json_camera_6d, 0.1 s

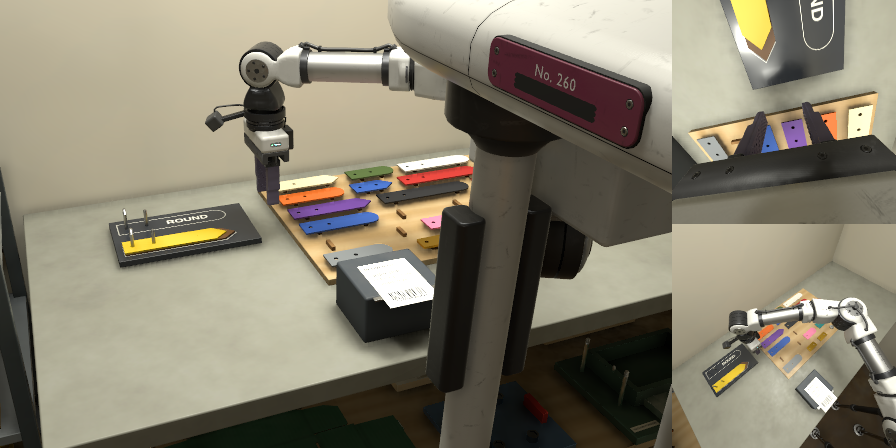R -120 -58 1306, -1 89 45, -37 -42 82, 50. Base. Camera 620, 1 -89 -45
{"arm": {"position": [-0.120, -0.058, 1.306], "rotation": [-0.927, 0.163, -0.338, -0.375, -0.423, 0.825], "gripper": 0.050}, "base": [0.000, 0.000, 0.000]}

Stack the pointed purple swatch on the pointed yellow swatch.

{"arm": {"position": [-0.072, -0.067, 1.327], "rotation": [-0.927, 0.165, -0.336, -0.374, -0.421, 0.826], "gripper": 0.050}, "base": [0.000, 0.000, 0.000]}
